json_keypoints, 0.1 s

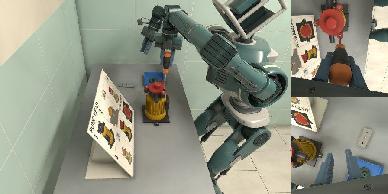R 404 -288 278, 39 15 -91, 35 -94 -1, 24. L 360 -24 341, 3 5 -100, -91 42 -1, 29. Base. Camera 644 824 808, -18 -78 -59, -98 20 3
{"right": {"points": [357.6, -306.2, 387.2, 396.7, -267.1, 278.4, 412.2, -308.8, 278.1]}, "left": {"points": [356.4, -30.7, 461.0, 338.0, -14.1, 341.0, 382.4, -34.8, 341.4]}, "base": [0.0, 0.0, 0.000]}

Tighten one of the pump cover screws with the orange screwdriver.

{"right": {"points": [357.4, -306.1, 387.0, 396.6, -267.1, 278.2, 412.1, -308.8, 277.9]}, "left": {"points": [360.3, -31.0, 462.1, 350.0, -24.9, 342.3, 369.9, -22.8, 342.3]}}
